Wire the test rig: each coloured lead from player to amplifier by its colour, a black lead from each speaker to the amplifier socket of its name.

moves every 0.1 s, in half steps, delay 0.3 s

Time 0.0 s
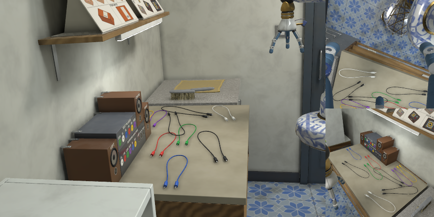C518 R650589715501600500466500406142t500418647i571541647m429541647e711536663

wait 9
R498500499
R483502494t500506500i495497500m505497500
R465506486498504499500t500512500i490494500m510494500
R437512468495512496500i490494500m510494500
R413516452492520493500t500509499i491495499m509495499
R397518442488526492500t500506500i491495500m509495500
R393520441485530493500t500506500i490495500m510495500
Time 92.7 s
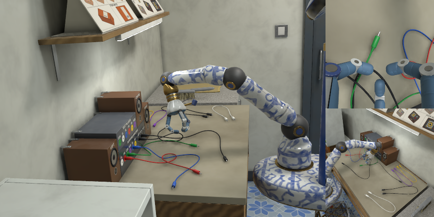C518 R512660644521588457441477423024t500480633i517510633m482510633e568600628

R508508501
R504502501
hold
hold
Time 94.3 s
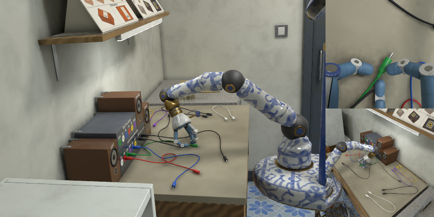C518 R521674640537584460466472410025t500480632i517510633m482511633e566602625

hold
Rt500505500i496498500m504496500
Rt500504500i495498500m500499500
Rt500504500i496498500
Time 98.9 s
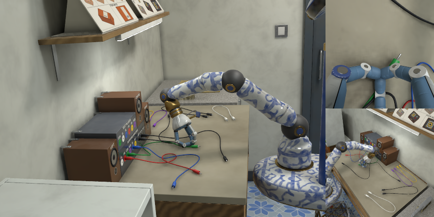C518 R521675639537584460466472410001t500493631i506504632m492506628e566602625

Rt500494502m489504505
Rt500495502
Rt500495502m490503504
Rt500495502m490502504
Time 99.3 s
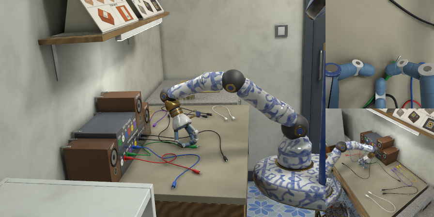C518 R521674639537584461466473410020t500482631i517510633m487509631e566602625

Rm490502504
R498504499t500496503
R498498499
R500486500
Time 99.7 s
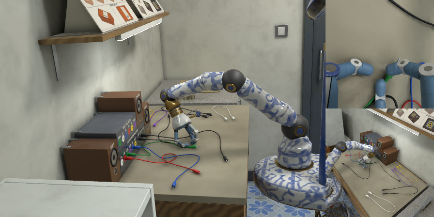C518 R521674639537584461466473410024t500480632i517510632m484511632e566601625

R500472500t500499501m493500503
R500462500t500503499m498499501
R498456499t500504498m505498498
R500464500m507498497e503496497
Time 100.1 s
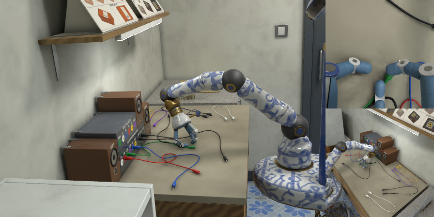C518 R521673639537584461466473410030t500476634i517510632m478512635e567601625

R500482500
Rm504499498
Rm502500499
hold
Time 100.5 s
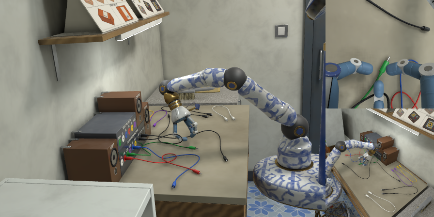C518 R521665639537584461466473410027t500479633i517510632m479511634e568600625

R500498500501500503500
R497496497506500506500
R488494492511494510500
R474496483514482515500
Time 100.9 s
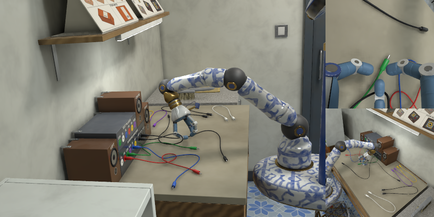C518 R521664639537584460466473410024t500480632i517510632m482510633e568600625

R469502479509476509500
R475508485497484495500
R483508494488494485500
R490506499487498487500
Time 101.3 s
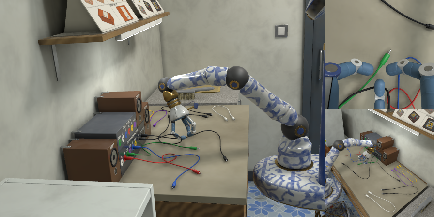C518 R517663637533590470476477406024t500480632i517510632m482510633e570598622

R498502499492500491500
hold
hold
R501500498
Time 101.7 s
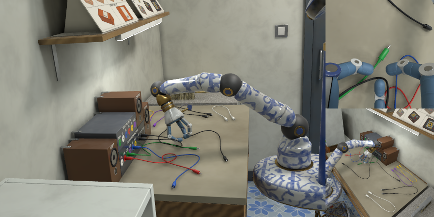C518 R514665636542585467479474406024t500480632i517510632m482510633e563605624

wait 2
R508506494
R517514487
R523520480
R525526481
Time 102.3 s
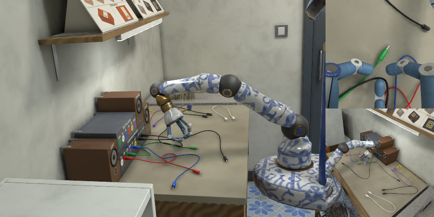C518 R515665635543584466478473406024t500480632i517510632m482510633e562606625

R519530487
R508528494
R503524497
R501516498
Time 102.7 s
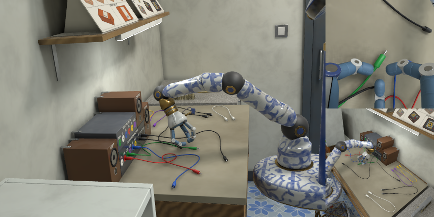C518 R519669632542584466478473406024t500480632i517510632m482510633e566602621

R502508501
hold
hold
Rt500502501i498498500m501498501
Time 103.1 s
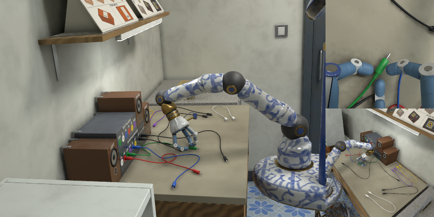C518 R520674631542584466478473406024t500480632i517510632m483510632e566602621

Rt500504501i496497500m503497501
R501506498m503497500
Rt500504500i496498500m504497500
Rt500504500i496498500m504496500
Rt500504500i496498500m504497500
